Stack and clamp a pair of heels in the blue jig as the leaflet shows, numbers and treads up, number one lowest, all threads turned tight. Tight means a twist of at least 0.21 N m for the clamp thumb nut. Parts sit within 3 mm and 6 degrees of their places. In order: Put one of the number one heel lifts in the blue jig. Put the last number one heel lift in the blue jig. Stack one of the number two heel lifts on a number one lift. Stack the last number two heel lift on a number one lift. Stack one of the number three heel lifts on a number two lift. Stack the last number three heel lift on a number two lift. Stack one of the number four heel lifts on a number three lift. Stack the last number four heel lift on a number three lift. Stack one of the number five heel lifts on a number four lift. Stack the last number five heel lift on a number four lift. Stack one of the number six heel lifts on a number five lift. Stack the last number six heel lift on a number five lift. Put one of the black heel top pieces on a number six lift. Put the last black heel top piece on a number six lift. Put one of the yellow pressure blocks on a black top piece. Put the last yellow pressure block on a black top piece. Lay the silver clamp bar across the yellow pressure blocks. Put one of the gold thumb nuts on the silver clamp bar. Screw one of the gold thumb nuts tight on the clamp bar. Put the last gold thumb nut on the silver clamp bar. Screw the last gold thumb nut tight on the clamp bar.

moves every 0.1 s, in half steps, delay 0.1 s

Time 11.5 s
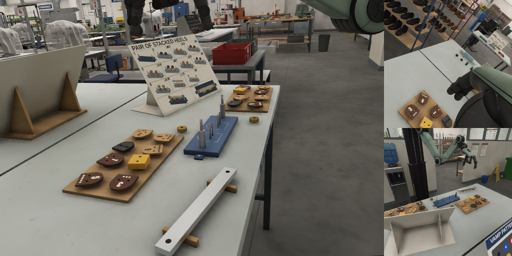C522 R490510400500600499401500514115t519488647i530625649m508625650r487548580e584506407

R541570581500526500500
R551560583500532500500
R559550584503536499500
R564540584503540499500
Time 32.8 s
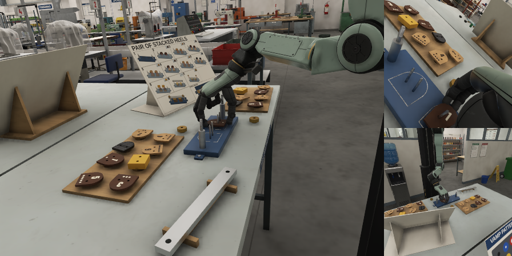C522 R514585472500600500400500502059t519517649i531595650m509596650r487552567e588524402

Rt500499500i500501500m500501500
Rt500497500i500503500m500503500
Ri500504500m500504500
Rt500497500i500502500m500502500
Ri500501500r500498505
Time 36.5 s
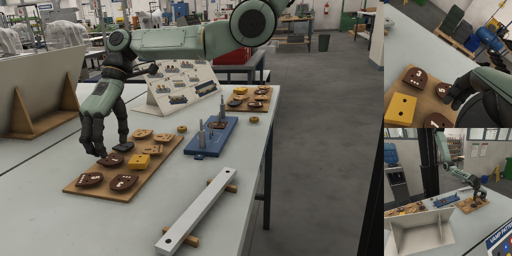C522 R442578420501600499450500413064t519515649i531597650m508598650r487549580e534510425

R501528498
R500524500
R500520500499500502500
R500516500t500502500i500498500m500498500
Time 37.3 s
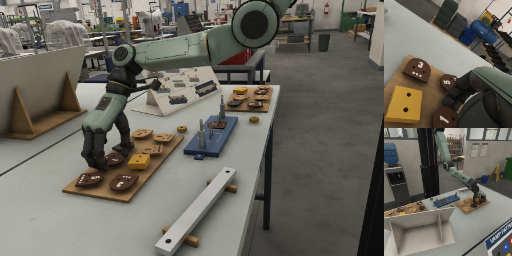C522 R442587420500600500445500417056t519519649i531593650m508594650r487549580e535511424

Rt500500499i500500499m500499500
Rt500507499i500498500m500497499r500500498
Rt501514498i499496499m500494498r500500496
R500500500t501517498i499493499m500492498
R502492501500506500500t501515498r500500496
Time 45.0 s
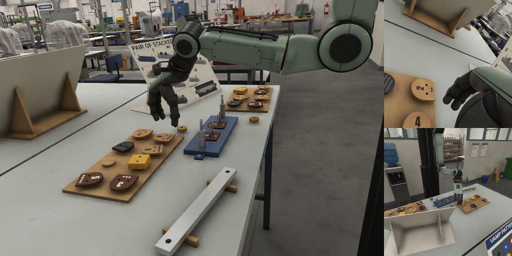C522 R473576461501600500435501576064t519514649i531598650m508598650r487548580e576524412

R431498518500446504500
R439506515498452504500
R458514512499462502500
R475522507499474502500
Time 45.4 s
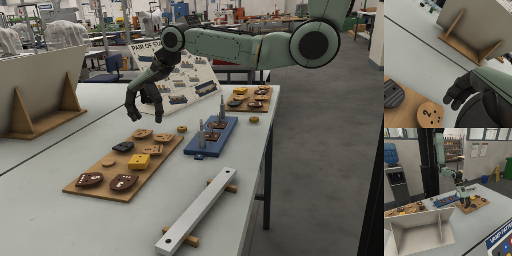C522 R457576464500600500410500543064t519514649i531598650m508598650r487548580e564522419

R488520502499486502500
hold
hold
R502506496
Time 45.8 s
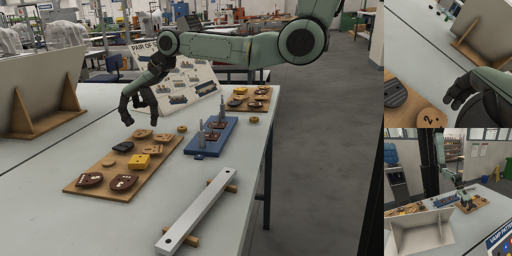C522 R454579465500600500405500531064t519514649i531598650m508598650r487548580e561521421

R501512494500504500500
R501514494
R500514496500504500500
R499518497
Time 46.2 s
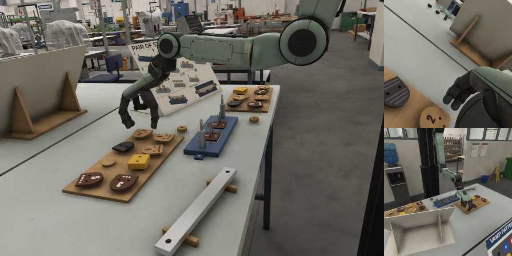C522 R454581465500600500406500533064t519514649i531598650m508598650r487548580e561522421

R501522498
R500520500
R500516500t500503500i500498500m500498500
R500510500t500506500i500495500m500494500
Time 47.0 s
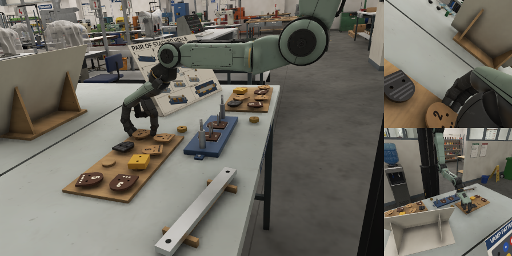C522 R454587464500600500406500534052t519520649i531591650m508591650r487548580e561521420

Rt501511498i499497499m500496498r500500497
R501496498500502500500t501517497i499494499m500493498r500500496
R507478499500510500500t501515498i500493499
R514460497500522500500t501516498i500491499m500491498r500500496
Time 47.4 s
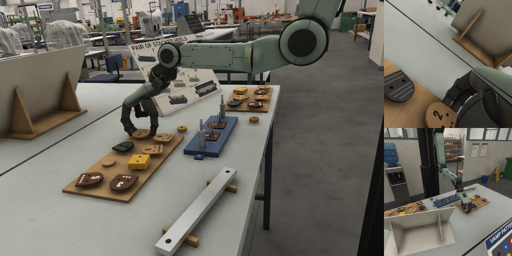C522 R454587464500600500406500535051t520521648i530592650m508591650r487548577e561522420

R533456495500538500500t501515498
R550462491500550500500r500500497
R560476487500556500500i499492499m499492498r500501497
R565484487501558498500
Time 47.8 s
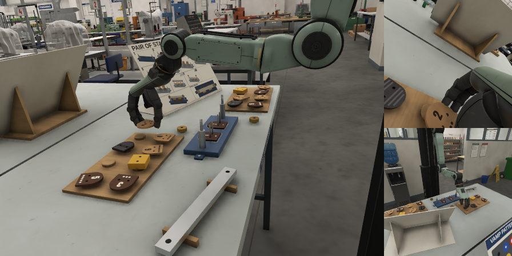C522 R463577463499600500422499563051t520521649i531591650m509590650r487548573e571524414

R569490486499560497500r500501497
R573490483499562497500
R578488481501564498500r500501497
R584486477501564498500
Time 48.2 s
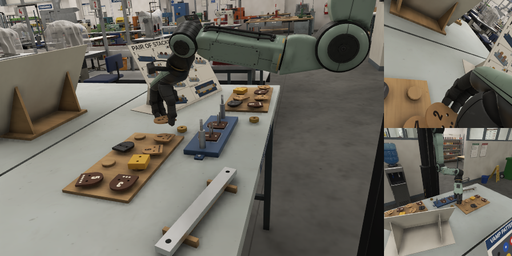C522 R478574459499600500459499591051t520521649i531591650m508590650r487550569e579525410

R590482473499564497500
R596478470499564497500r500502499
R589486471499558497500
R576500474498550495500
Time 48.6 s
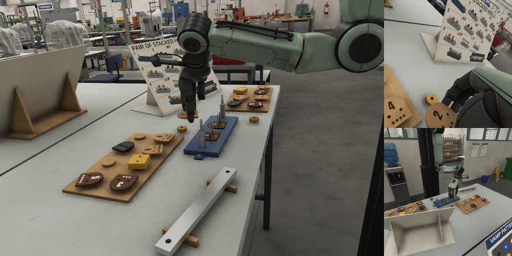C522 R496570454498600501501499600051t520521649i531591650m508590650r487551567e585525409

R552516481498538495500
R525528491499524497500
R508524497499512497500
R503510499
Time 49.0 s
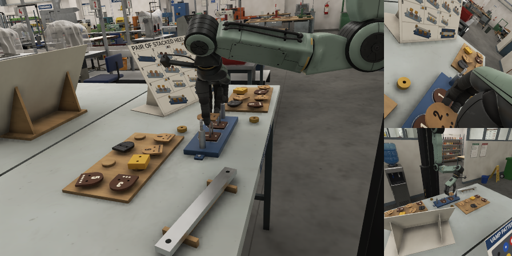C522 R508573450499600501530499595051t520521649i531591650m508590650r487552567e588525409

R501502498
hold
hold
R498502499498500499500
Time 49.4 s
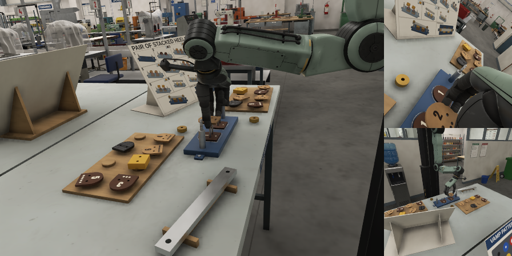C522 R508574450500600501532499595051t520521649i531591650m508590650r487552567e588525409

R498504499
R498508499
R500510500
R500510500
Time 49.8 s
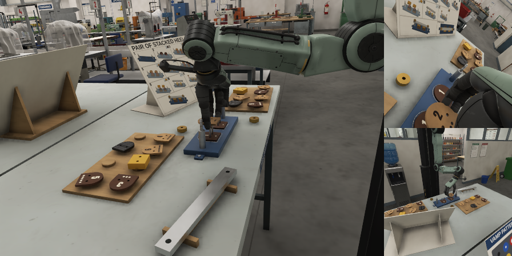C522 R508575449500600500532500595051t520521649i531591650m508590650r487552567e587525409

R500512500
R500514500
R500518500
R500520500
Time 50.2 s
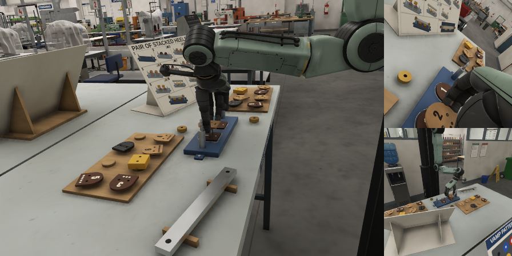C522 R508579449500600500532500595051t520521649i531591650m508590650r487552567e587525409

R502520501
R502520501
R500520500
R500516500t500516498
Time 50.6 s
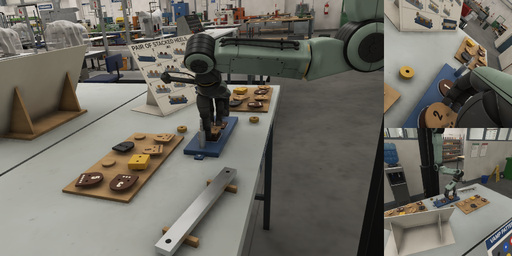C522 R508583449500600500532500595051t520521649i531591650m508590650r487552567e587525409

R498508499t500514498i499493499m500493499
Rt500506499i500497499m500497499
R500500500t501500500i500501500m499500500
Rt501499500m500501500
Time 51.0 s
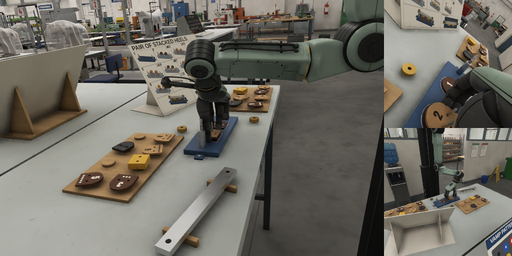C522 R508585449500600500532500595051t519520649i531591650m508591650r487552567e587525409

Ri500501500
Rt500499500i500501500m500501500
Rt500498500i500502500m500502500
Rt500497500i500502500m500503500
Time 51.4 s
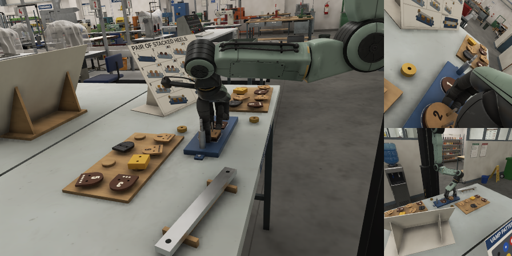C522 R508585449500600500532500595055t520519649i531593650m508592650r487552567e587525409

Rt500498500r500500501
Rt500499500r500498505
Rt500501500r500498506
Rr500499506
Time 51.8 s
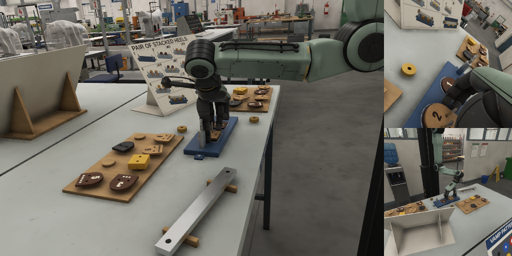C522 R508585449500600500532500595059t520516649i531595650m508595650r487552568e587525409

Rr500499507
Ri500501500m500501500r500499506
R501484503500498500500t499496500i500504500m500504500r500498505
R504458506500494500500
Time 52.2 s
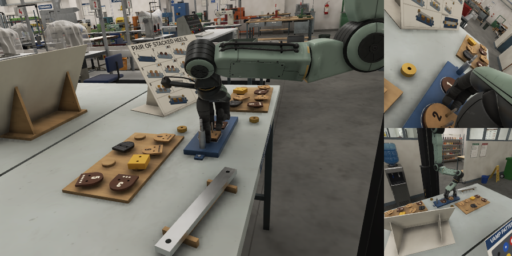C522 R508585449500600500532500595059t520517649i531595650m508595650r487549578e588525409

R509438524500490500500
R519426547500484500500
R525434568500480500500t500499500
R530450581500478500500
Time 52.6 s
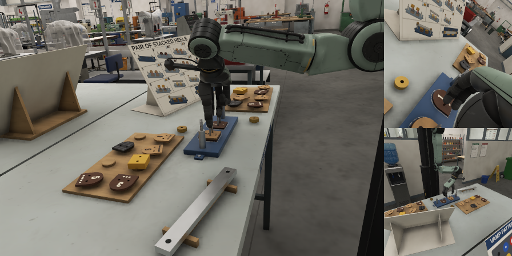C522 R510572455500600500524500597066t519513649i531598650m508599650r487548580e591524408

R533462586500478500500
R533472584503478499500
R532480583504478500500
R532484583502480501500
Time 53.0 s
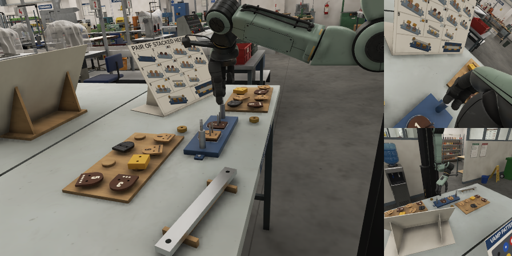C522 R517563473500600498507502600067t519513649i531599650m508599650r487548580e593524404

R533486586502478501500
R532492588504478500500
R532496588504478500500
R534498589502476501500
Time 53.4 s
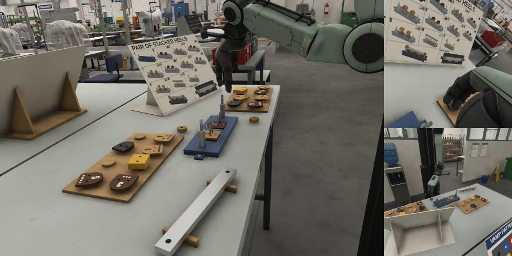C522 R525560492500600499490501599067t519513649i531599650m508599650r487548580e589524403

R535502596502476501500
R539508602503474499500
R540514604503474499500
R539520606502474501500
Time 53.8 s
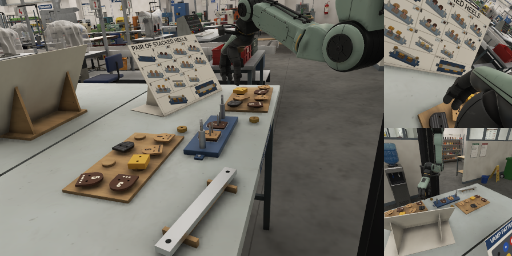C522 R533561513501600499471501596067t519513649i531599650m508599650r487548580e583525412

R539530602502474501500
R536540594502476501500
R527552573502480501500
R519558552502484501500
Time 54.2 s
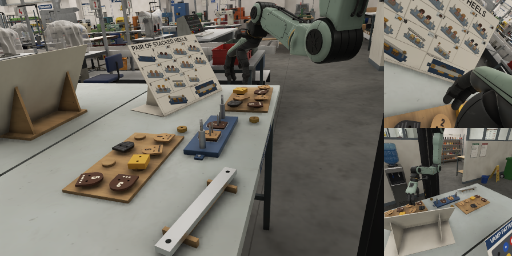C522 R541567535500600499452501588067t519513649i531599650m508599650r487548580e579523429

R510552528503490499500
R502538510503494499500
R500522500
hold
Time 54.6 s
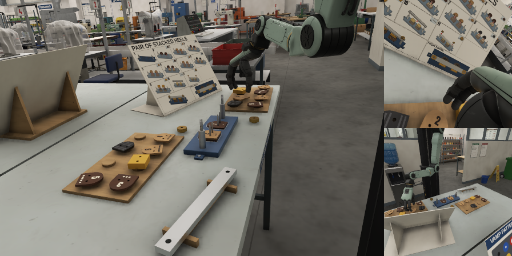C522 R544578542501600499444501583067t519513649i531599650m508599650r487548580e579521436

hold
hold
R497510503499500502500
R495520502499498502500
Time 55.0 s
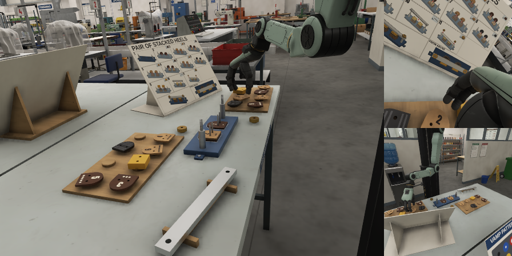C522 R544579542501600500444500583067t519513649i531599650m508599650r487548580e579521435

R497526501
R499528502
R500522500
R500516500502500501500t500502500i500498500m500498500
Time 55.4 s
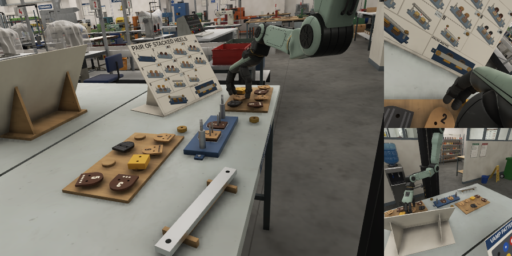C522 R543584543500600499443501582067t519513649i531599650m508599650r487548580e579521437

R501510498t500506500i500495500m500495500
R501504498t500509500i500491500m500491500
Rt500511500i500489500m500489500
Rt500499500i500495500m500499500
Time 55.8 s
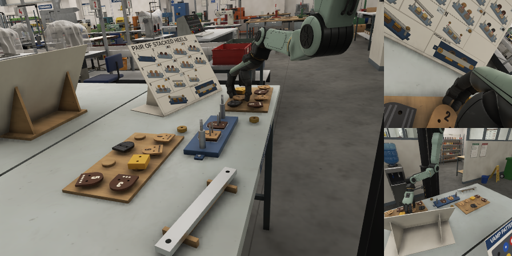C522 R544587543500600500443500582057t519518649i531594650m508594650r487548580e579521436

Rt500505499i499499500m500499499r500500499
Rt501512498i499498499m500497498r500500497
R498498499t502518498i499495499m500494498r500500496
R497480492500498500500t501515498m500493498
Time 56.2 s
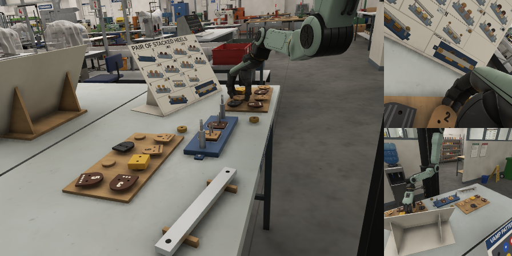C522 R543587543500600500443500582055t519518649i531592650m508593650r487548579e579521436

R495462481t501516498i499491499m500491498r500500496
R489452456500498500500t501515498
R478450430500496500500r500500497
R471454411498492499500r500501497
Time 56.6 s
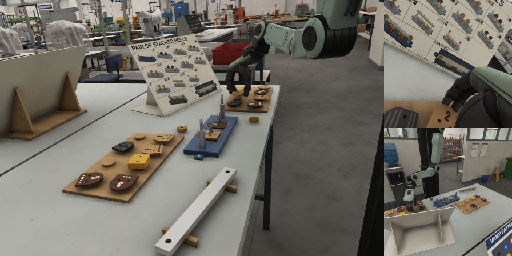C522 R542580538500600501442499582054t520519649i531592650m508592650r487548574e580522431

R467462401498486499500
R465466400497474501500r500501497
R461468403497462501500
R457470403497454501500r500501498
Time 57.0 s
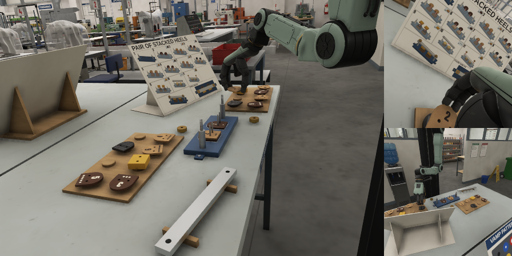C522 R535570517500600501433499574054t520519649i531592650m508592650r487549571e582525415

R453472401497450501500
R451478401497458501500r500502498
R451488401497468501500
R451500401497478501500
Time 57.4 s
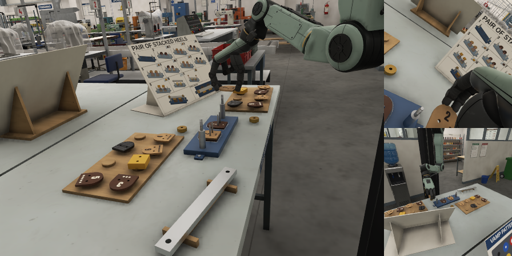C522 R525564495500600501412499548054t520519649i531592650m508592650r487550568e585525407

R454514406497484501500
R465532424497490501500
R475544448497494501500
R484544471497496501500
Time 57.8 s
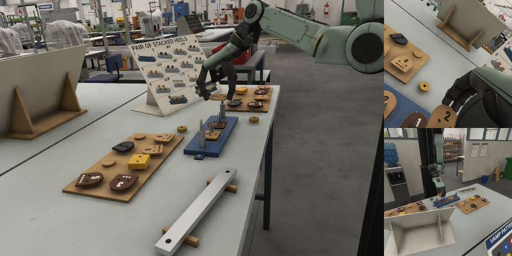C522 R515567476500600501407500536054t520519649i531592650m508592650r487552567e591524398

R494536489499496502500
R499520497
hold
R500500500
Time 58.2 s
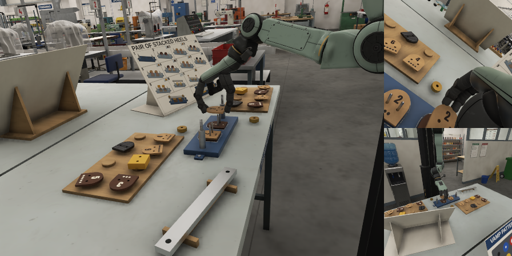C522 R513574472500600500406500534054t520519649i531592650m508592650r487552567e593524396

hold
hold
R501502498
R503506497500498500500
R503508499t500516498
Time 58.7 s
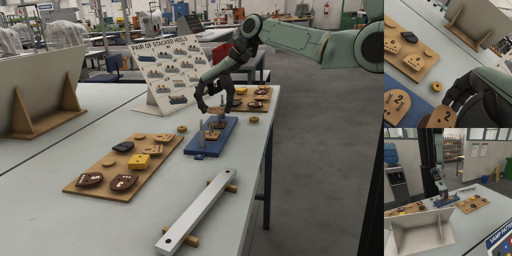C522 R513575472500600500406500534054t520519649i531592650m508592650r487552567e593523396

R500510500
R500512500
R500512500
R500516500
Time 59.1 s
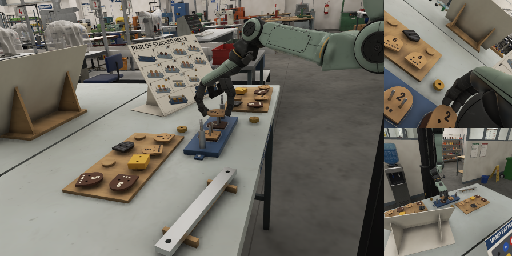C522 R514577471500600500406500533054t519519649i531592650m508592650r487552567e593523396

R500520500
R501520498
R500520500
R500520500
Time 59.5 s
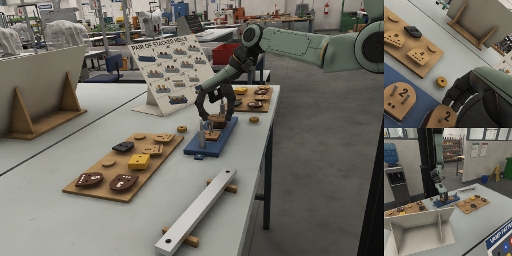C522 R514581471500600500406500533054t519519649i531592650m508592650r487552567e593523396

R500518500
R500514500
R500508500t500512498i500494499m500494499
Rt500504500i500498500m500498500
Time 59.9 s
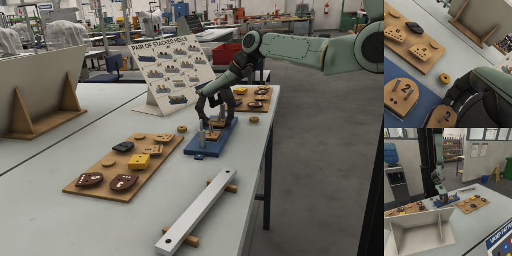C522 R514585472500600500406500533054t519519649i531592650m508592650r487552567e593523396

Rt500499500i500501500m500501500
hold
Ri500501500m500501500
Rt500499500i500501500m500501500
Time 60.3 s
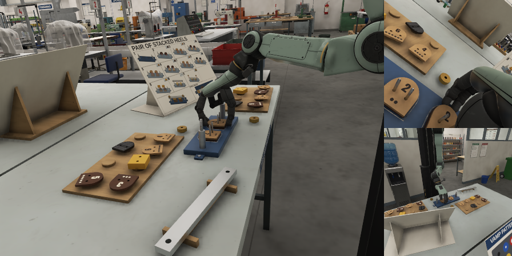C522 R514585471500600500406500533057t519517649i531593650m508594650r487552567e593523396

Rt500497500i500503500m500503500
Rt500496500i499504500m500504500
Rt500498500m500502500r500499502
Rm500501500r500498506
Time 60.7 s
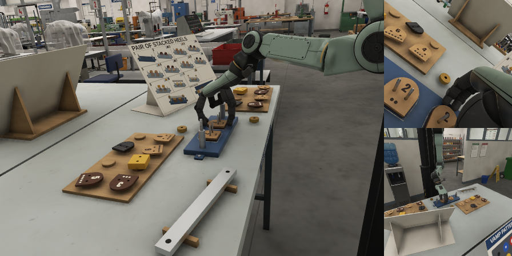C522 R514585471500600500406500533063t519514649i531596650m508597650r487552567e593523396

Rt501501500r500497508
Rr500498508
Rr500499506
Rr500500504
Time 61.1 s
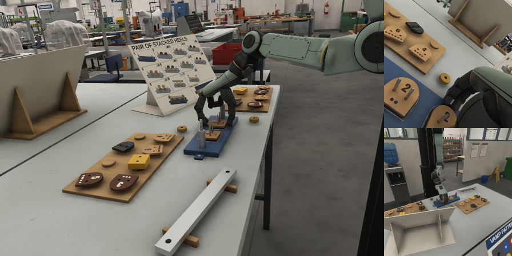C522 R514585471500600500406500533063t519515649i530597650m508597650r487548576e593523396

hold
R499496497t500499500i500501500m500502500
R493478491500492500500r500500501
R485460480500482500500
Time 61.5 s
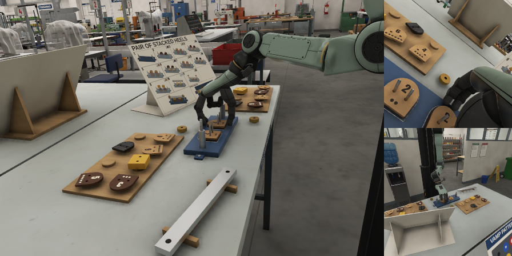C522 R513584471500600500405500532064t519515649i530598650m508598650r487548579e593523396

R465454459500474500500
R449456437500466500500
R440464422498462499500
R435474413498460499500
